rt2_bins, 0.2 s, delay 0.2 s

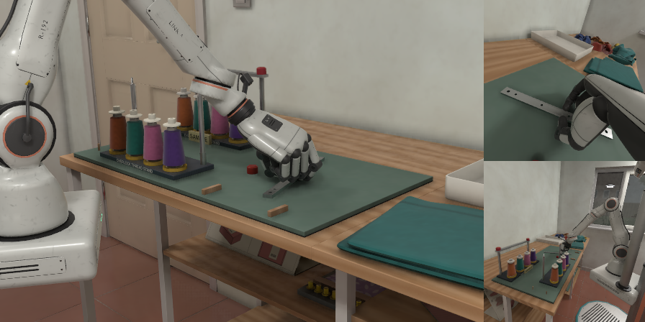R 609 184 11, 21 27 -94, 79 -61 0, 6, tips 24 46 155, 26 82 157, 9 62 90, -14 59 80, -31 59 73. Base. Camera 281 -1173 466, 15 95 -28, 99 -17 -3

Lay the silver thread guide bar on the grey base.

0 128 129 134 135 123 128 255 128 128 128 128 128 128 128 128 128 128 128 128 128 128 128 128 128 128
